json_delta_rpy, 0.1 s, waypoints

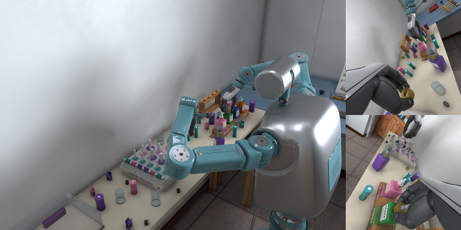R 475 -235 916, 0 0 -100, 45 89 0, 19, tips 16 29 124, 23 62 125, 6 64 125. L 461 154 992, 0 0 -100, -61 80 0, 19, tips 15 -28 124, 23 -63 125, 6 -63 125. Base. Camera -221 1149 1784, 53 -68 -50, -79 -61 -2

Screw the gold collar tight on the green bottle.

{"right": {"position": {"x": 0.1, "y": 0.6, "z": -0.4}, "rotation": {"roll": 0.0, "pitch": 0.1, "yaw": -37.1}, "grip": 0.05, "thumb": {"thumb_x": 1.9, "thumb_y": 23.6, "thumb_z": -8.8}, "index": {"index_x": -1.6, "index_y": -9.8, "index_z": -3.1}, "middle": {"middle_x": -0.5, "middle_y": -13.9, "middle_z": -5.7}}, "left": {"position": {"x": 0.2, "y": 0.1, "z": -1.1}, "rotation": {"roll": 0.5, "pitch": 0.2, "yaw": 0.0}, "grip": 0.05, "thumb": {"thumb_x": 1.2, "thumb_y": -21.3, "thumb_z": -6.9}, "index": {"index_x": -1.8, "index_y": 12.0, "index_z": -3.9}, "middle": {"middle_x": -0.6, "middle_y": 9.9, "middle_z": -3.6}}, "base": {"forward": -0.1, "left": -0.1, "turn_left": 0.0}}
